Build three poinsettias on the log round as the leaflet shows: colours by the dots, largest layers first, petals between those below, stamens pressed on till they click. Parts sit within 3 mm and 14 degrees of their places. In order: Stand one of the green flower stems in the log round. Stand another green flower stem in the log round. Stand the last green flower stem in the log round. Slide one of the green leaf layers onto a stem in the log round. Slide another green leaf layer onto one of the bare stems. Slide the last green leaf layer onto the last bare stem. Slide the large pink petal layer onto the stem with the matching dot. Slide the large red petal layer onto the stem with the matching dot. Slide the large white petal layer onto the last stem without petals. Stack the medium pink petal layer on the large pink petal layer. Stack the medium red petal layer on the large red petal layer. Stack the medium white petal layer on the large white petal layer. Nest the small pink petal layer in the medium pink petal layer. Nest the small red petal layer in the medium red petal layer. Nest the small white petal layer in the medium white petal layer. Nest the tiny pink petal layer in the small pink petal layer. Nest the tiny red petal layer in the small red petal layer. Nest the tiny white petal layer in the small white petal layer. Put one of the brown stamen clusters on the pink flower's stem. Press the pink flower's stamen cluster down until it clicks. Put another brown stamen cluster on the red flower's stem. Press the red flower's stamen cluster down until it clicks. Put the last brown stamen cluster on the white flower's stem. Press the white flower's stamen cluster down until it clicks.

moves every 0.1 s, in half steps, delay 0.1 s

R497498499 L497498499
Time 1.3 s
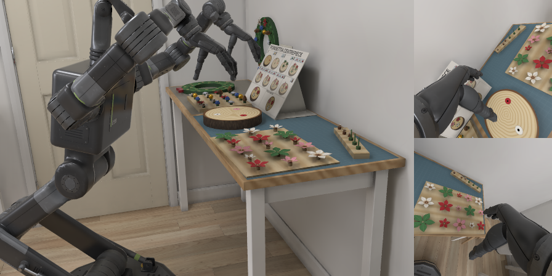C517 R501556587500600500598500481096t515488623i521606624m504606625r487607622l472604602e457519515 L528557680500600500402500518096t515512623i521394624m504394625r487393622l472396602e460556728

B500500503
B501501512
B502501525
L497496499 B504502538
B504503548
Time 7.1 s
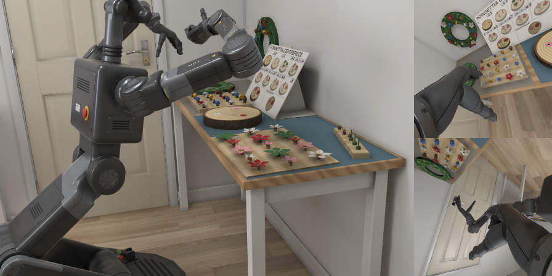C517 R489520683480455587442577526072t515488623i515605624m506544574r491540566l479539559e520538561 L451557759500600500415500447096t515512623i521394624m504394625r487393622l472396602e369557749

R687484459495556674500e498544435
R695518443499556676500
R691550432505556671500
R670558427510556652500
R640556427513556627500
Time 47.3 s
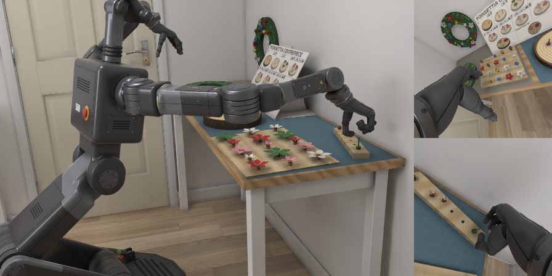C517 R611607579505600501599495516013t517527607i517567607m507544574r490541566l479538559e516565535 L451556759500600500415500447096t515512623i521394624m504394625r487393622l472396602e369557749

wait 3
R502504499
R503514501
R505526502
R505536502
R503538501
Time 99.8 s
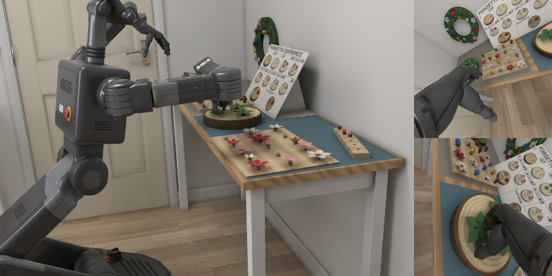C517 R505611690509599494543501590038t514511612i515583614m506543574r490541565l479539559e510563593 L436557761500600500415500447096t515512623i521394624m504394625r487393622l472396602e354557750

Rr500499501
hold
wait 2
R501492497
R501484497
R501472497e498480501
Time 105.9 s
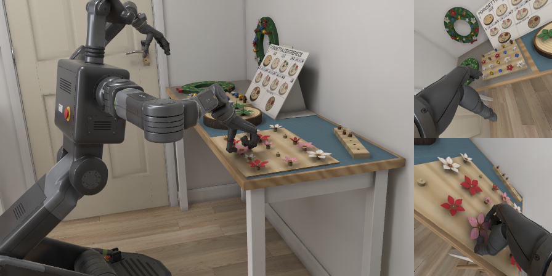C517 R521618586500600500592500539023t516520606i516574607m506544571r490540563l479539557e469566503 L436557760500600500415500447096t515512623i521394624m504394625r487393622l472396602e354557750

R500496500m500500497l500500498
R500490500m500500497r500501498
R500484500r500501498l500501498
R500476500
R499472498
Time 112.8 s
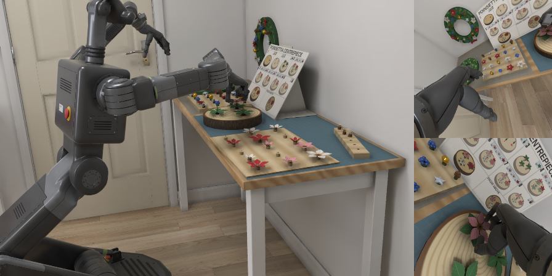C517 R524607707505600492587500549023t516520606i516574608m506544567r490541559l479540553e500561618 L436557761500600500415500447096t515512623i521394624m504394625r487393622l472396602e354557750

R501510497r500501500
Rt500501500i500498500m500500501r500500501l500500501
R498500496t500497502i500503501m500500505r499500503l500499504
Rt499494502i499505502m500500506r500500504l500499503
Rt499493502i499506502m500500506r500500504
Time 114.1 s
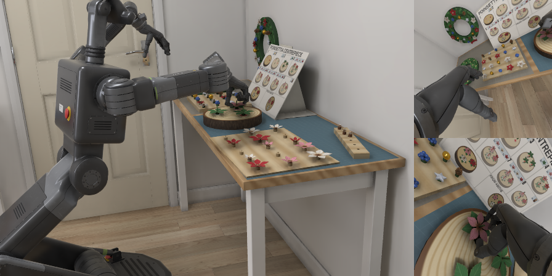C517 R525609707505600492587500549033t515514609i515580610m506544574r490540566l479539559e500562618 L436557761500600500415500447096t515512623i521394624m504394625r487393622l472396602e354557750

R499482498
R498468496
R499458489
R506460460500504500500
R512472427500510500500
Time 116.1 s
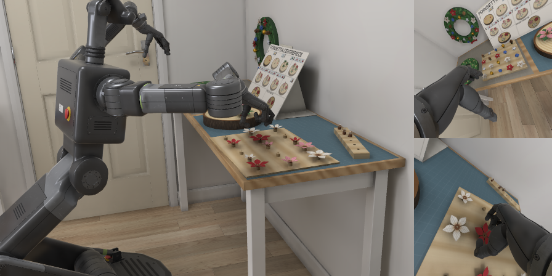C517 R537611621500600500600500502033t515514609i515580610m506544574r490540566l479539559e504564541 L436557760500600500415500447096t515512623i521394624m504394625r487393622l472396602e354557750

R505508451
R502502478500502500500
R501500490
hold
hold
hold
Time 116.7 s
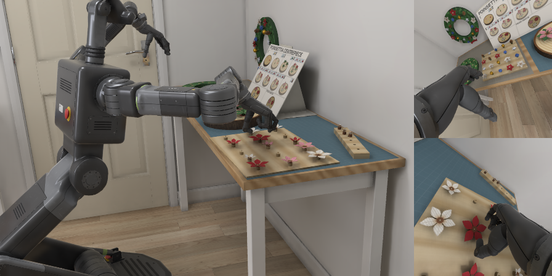C517 R538612615500600500600500500033t515514609i515580610m506544574r490540566l479539559e502565536 L436557760500600500415500447096t515512623i521394624m504394625r487393622l472396602e354557750

hold
hold
hold
hold
hold
R498498501
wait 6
R499506498
R499514498
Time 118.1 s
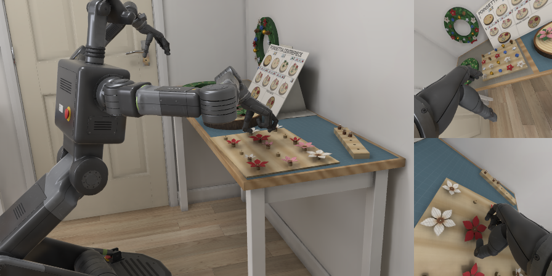C517 R538612615500600500600500500033t515514609i515580610m506544574r490540566l479539559e502565536 L436557760500600500415500447096t515512623i521394624m504394625r487393622l472396602e354557750

R498522496e500502500
R498524496e500502500
R499522498
R499516498
R499510498
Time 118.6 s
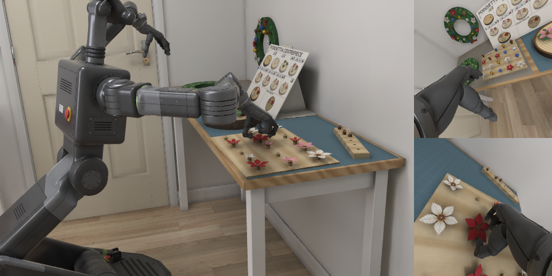C517 R538617615500600500600500500033t515514609i515580610m506544574r490540566l479539559e502566536 L436557760500600500415500447096t515512623i521394624m504394625r487393622l472396602e354557750

hold
hold
hold
Rt501505498i501495498
Rt502511498i502489498
Rt500502500i500499500
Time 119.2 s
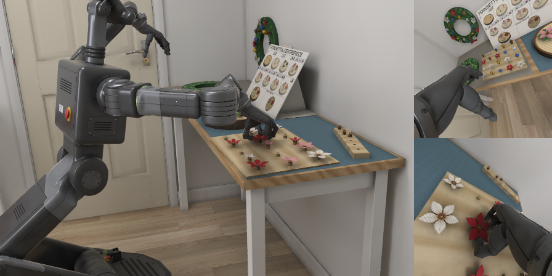C517 R538619615500600500600500500029t516516608i516577609m506544574r490540566l479539559e502567536 L436557760500600500415500447096t515512623i521394624m504394625r487393622l472396602e354557750

Rt500503499i500497499m500500497r500500497l500500498
Rt500503498
Rt501504498i501496498m500500497r500500497l500500497
Rm500500497r500500497
Rm500500497l500501498
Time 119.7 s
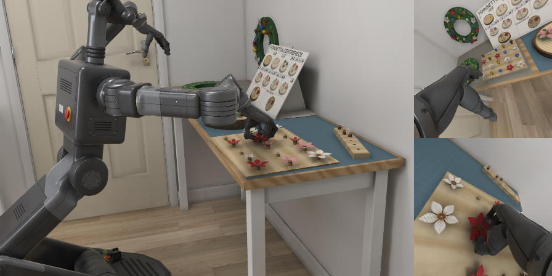C517 R538618615500600500600500500023t516520607i517573608m506544570r490540562l479540556e502567536 L436557760500600500415500447096t515512623i521394624m504394625r487393622l472396602e354557750

R497494499t500503499i500498499m500500497r500501498l500501498
R497490499
R500482500i500497499
R500476500
R499472498
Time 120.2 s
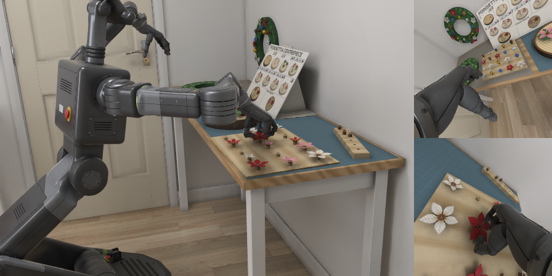C517 R538616615500600500600500500023t517520606i516574608m506544568r490541560l478541554e502566536 L436557760500600500415500447096t515512623i521394624m504394625r487393622l472396602e354557750

R499470498
R499476498
R499484498
hold
R499498498
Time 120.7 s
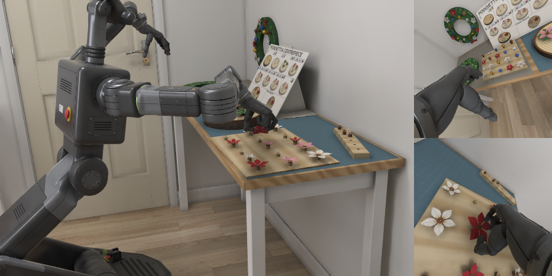C517 R538612615500600500600500500023t517520606i516574608m506544568r490541560l478541554e502565536 L436557760500600500415500447096t515512623i521394624m504394625r487393622l472396602e354557750

hold
R498498501
R498496508
R496494523500496500500
R495488544497492499500
R494482567495486498500e527486561
R490478590495480498500e530482579
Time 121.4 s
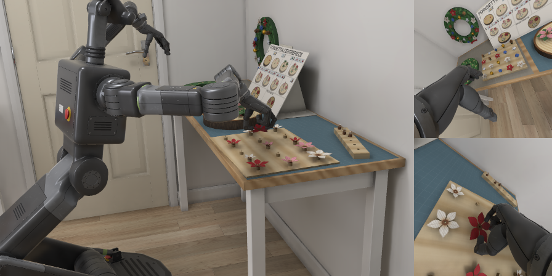C517 R537610621500600499600500503023t517520606i516574608m506544568r490541560l478541554e505564543 L436557760500600500415500447096t515512623i521394624m504394625r487393622l472396602e354557750

R488474603495476498500e529480589
R486474608494472497500e525484596
R487472610492470498500e521484600
R489474609492470498500e515484597
R489472609492470498500e508482598
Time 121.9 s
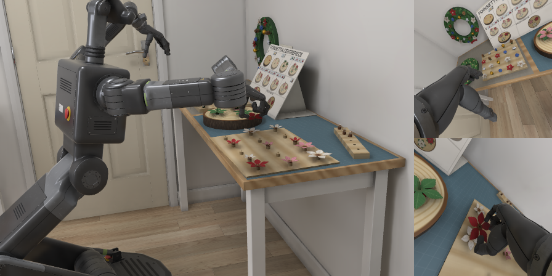C517 R535605646502600492597500524023t517520606i516574608m506544568r490541560l478541554e511559566 L436557761500600500415499447096t515512623i521394624m504394625r487393622l472396602e354557750

R488472607494472497500e501482598
R487474605495474498500e496484596
R489476595495478498500e491486592
R491480583496480497500e490490581
R493484558499486498500
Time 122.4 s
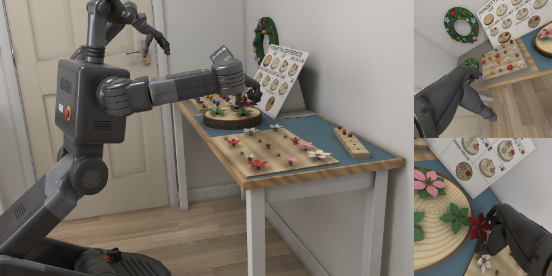C517 R533599671505599487589501545023t517520606i516574608m506544568r490541560l478541554e510555588 L436557761500600500415499447096t515512623i521394624m504394625r487393622l472396602e354557750

R495488537500492500500
R497492515
hold
R501498497502500499500
hold
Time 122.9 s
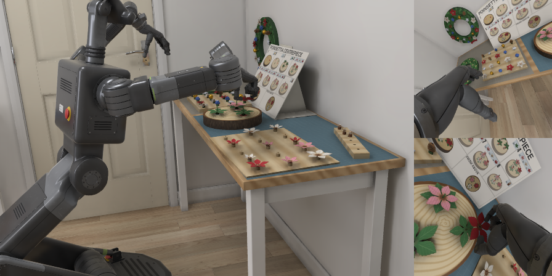C517 R532597678506599486587501549023t517520606i516574608m506544568r490541560l478541554e509555593 L436557760500600500415500447096t515512623i521394624m504394625r487393622l472396602e354557750

hold
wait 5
R500498496
hold
hold
hold
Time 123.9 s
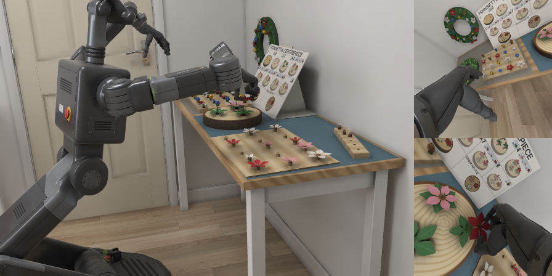C517 R532598678507599487587501549023t517520606i516574608m506544568r490541560l478541554e509555592 L436557761500600500415500447096t515512623i521394624m504394625r487393622l472396602e354557750

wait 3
R494504501
R489512504
R486520503
R488520502
R494518501
R496514500
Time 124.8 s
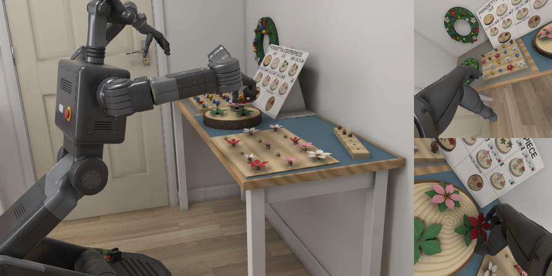C517 R530601679507599487587501549023t517520606i516574608m506544568r490541560l478541554e509557593 L436557761500600500415500447096t515512623i521394624m504394625r487393622l472396602e354557750

R499512498
R498510496
hold
hold
hold
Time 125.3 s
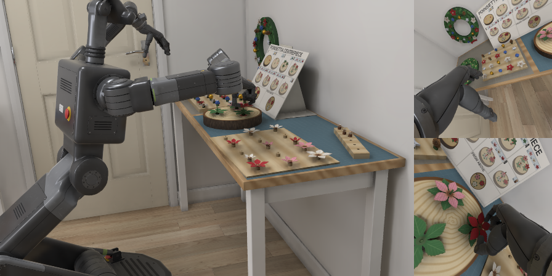C517 R530604679507599487587501549023t517520606i516574608m506544568r490541560l478541554e509558593 L436557760500600500415500447096t515512623i521394624m504394625r487393622l472396602e354557750

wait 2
R501504497
R501512497
R499520498
R499522498
R499518498
R498512496m500500501l501500501
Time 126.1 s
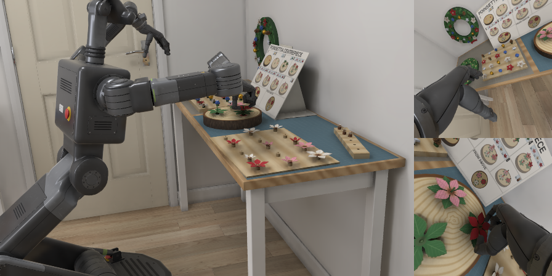C517 R530608679507599487587501549023t517520606i516574608m506544568r490541560l478541554e510561593 L436557761500600500415500447096t515512623i521394624m504394625r487393622l472396602e354557750

R499504498500500500500t500501500i500499500m500500502r500500501
Rt499497501i499503501m500500505r500499504l501498503
Rt499494502i499506502m500500506r500499505l500499504
Rt499494502l500499504
Rl500500502
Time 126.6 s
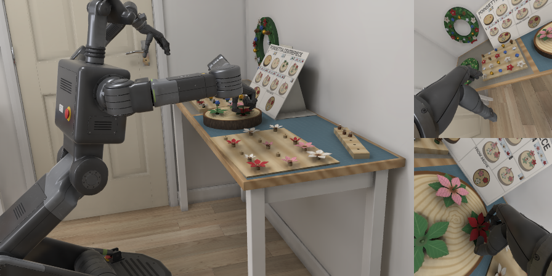C517 R530610679507599486587501549029t516516608i516578609m506544573r490540565l479539558e510561593 L436557761500600500415500447096t515512623i521394624m504394625r487393622l472396602e354557750

Rl500500501
Rr500500501
hold
hold
R500492496
R500484496e498486501
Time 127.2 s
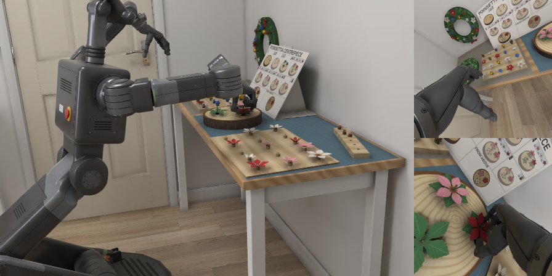C517 R530609679507599486587501549032t515514609i515580610m506544574r490540566l479539560e510561593 L436557761500600500415500447096t515512623i521394624m504394625r487393622l472396602e354557750

R500470496
R501462493
R510464472500504500500
R521472447502510499500
R534490417503516501500
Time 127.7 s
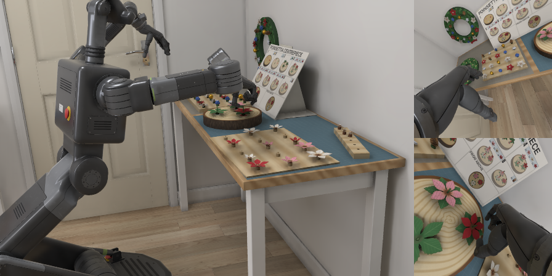C517 R532602675507599487588500547032t515514609i515580610m506544574r490540566l479539560e510557589 L436557761500600499415500447096t515512623i521394624m504394625r487393622l472396602e354557750

R540502398503520501500e510502415
R546508388503522501500e507508409
R546508388504524500500e502506408
R546510388504526500500e497510412
R546508388504528500500e492510415
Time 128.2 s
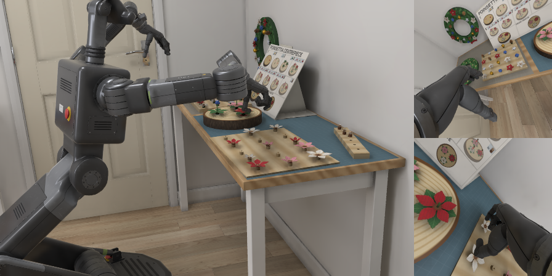C517 R542604650504599489595499530032t515514609i515580610m506544574r490540566l479539560e511559568 L436557760500600500415500447096t515512623i521394624m504394625r487393622l472396602e354557750

R546508388504528500500e488510415
R544508389504530500500
R546510388504530500500
R546508388504530500500
R546508388504530500500
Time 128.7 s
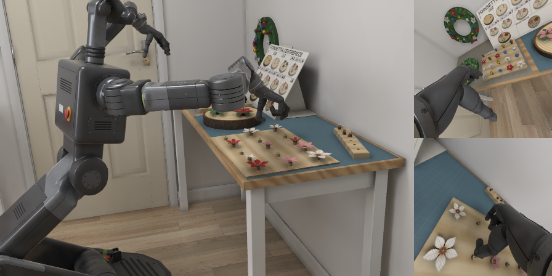C517 R552606626502600492600498508032t515514609i515580610m506544574r490540566l479539560e508561552 L436557760500600500415500447096t515512623i521394624m504394625r487393622l472396602e354557750

R544510389504530500500e475504438
R546510388504530500500
R547508390504528500500
R544508389504528500500
R544508389504526500500
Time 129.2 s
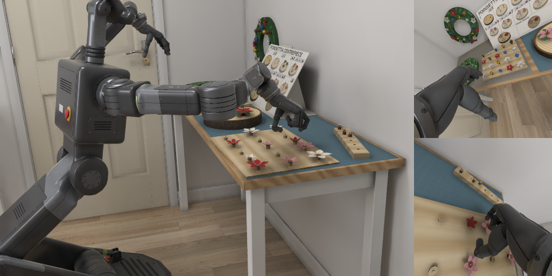C517 R564609597500600496598499481032t515514609i515580610m506544574r490540566l479539560e500564534 L436557760500600500415500447096t515512623i521394624m504394625r487393622l472396602e354557750

R544508389504526500500
R545508391504524500500
R541508400503522501500e480500472
R535506410502518499500e482498476
R526504435502512499500
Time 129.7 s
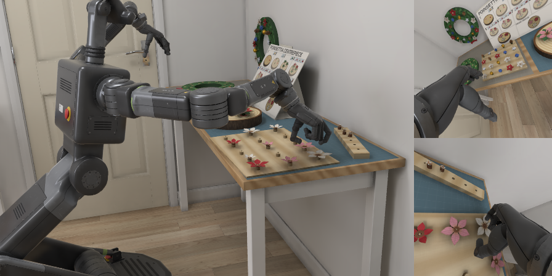C517 R574612572499600500593500463032t515514609i515580610m506544574r490540566l479539560e495565525 L436556760500600500415500447096t515512623i521394624m504394625r487393622l472396602e354557750

R515502457
R507498480500502500500
R501498493499502498500
hold
hold
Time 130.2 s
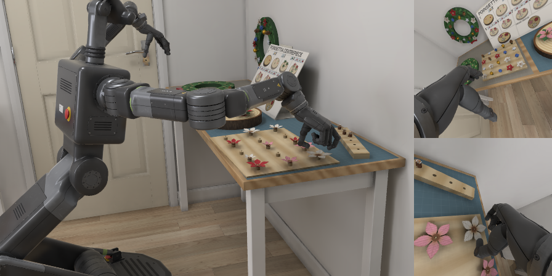C517 R576612567500600500592500460032t515514609i515580610m506544574r490540566l479539560e494565524 L436556760500600500415500447096t515512623i521394624m504394625r487393622l472396602e354557750

hold
hold
hold
R496496502
hold
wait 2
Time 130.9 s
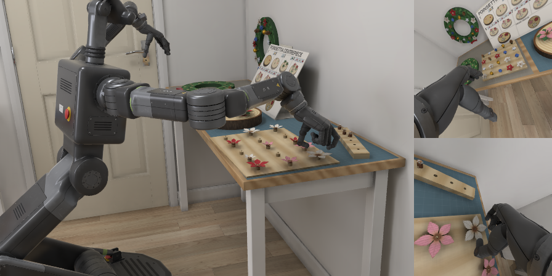C517 R576612567500600500592500460032t515514609i515580610m506544574r490540566l479539560e494565524 L436557760500600500415500447096t515512623i521394624m504394625r487393622l472396602e354557750

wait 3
R499506498
R499514498
R499522498
R499524498
R499522498
R497516499
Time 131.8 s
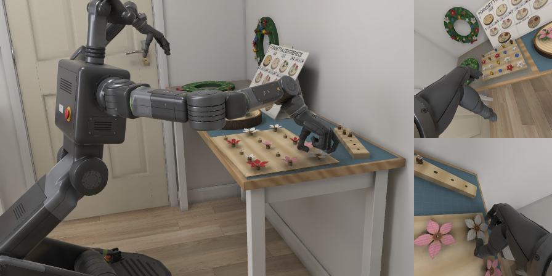C517 R576617567500600500592500460032t515514609i515580610m506544574r490540566l479539560e494566524 L436557760500600500415500447096t515512623i521394624m504394625r487393622l472396602e354557750

R498508501
hold
hold
hold
Rt501505498i501495498
Rt502511498i502489498
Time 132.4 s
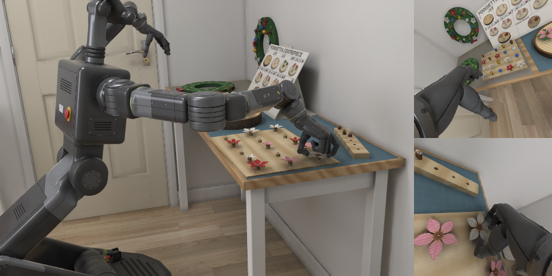C517 R576618567500600500592500460032t515514609i515579609m506544574r490540566l479539560e494567524 L436557760500600500415500447096t515512623i521394624m504394625r487393622l472396602e354557750

Rt500502500i500498500m500500499r500500499
Rt500498499i500499499m500499500
Rt500501499i500498499m500500499l500500499
R499500498t500504498i501495498m500500497r500500497l500500497
Rt500504499m500500497
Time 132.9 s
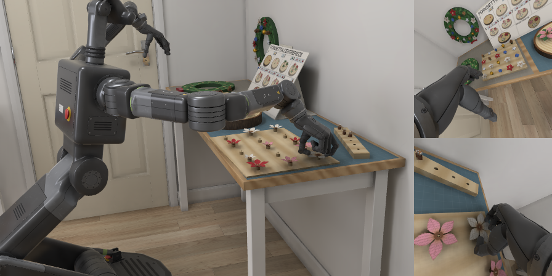C517 R576618567500600500592500460024t516519607i517573607m506544573r490540565l479539558e494567524 L436557760500600500415500447096t515512623i521394624m504394625r487393622l472396602e354557750

Ri500497499m500500497r500500497
R497494499t500502500m500500497r500501498l500501498
R497490499
R499482498r499501498
R499476498t500503499m500500499
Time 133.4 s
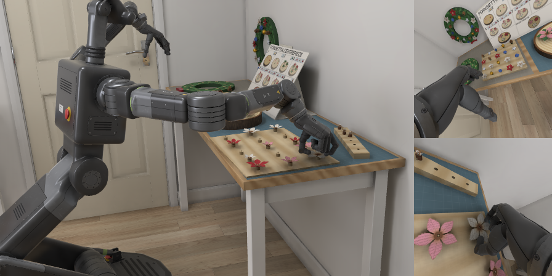C517 R576618567500600500592500460024t516519607i517573607m506544569r490541561l478540555e494567524 L436557760500600500415500447096t515512623i521394624m504394625r487393622l472396602e354557750

R499470498
R498470501
R498474501
hold
hold
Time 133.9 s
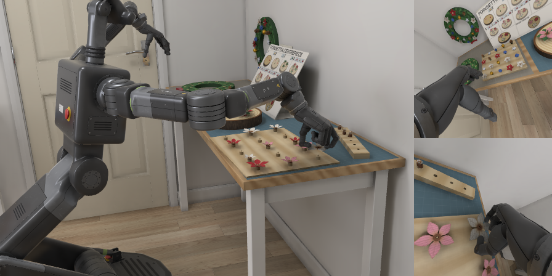C517 R576612567500600500592500460023t516520607i517573607m506544568r490541560l478540555e494566524 L436556760500600500415500447096t515512623i521394624m504394625r487393622l472396602e354557750

hold
R491496509500498500500
R485494522500496500500
R470492546500492500500
R460490568500488500500
R448488588500484500500e511490517
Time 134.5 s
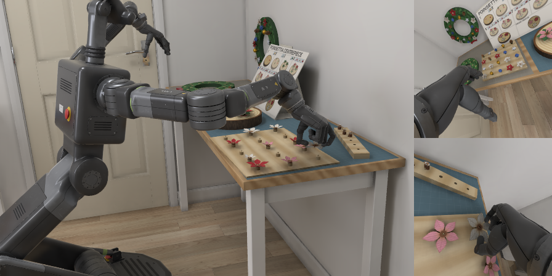C517 R573611573500600500593500464023t516520607i517573607m506544568r490541560l478540555e494565525 L436556760500600500415500447096t515512623i521394624m504394625r487393622l472396602e354557750

R442484598498482501500
R437484601498480501500
R437486601498478501500
R438486603500476500500
R439484604501476502500e527488545
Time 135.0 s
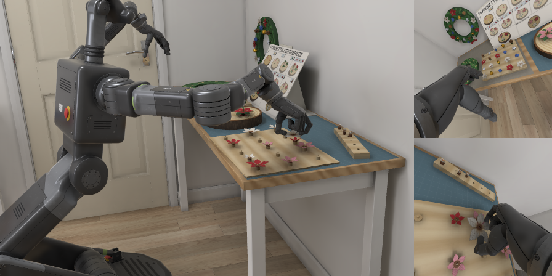C517 R559608596500600498598499479023t516520607i517573607m506544568r490541560l478540555e499564532 L436557760500600500415499447096t515512623i521394624m504394625r487393622l472396602e354556750

R438486603499474503500e528486551
R437486601498474501500e528486555
R439486600498474501500e527490558
R439486600498474501500e527490565
R438484603500474500500e525488571
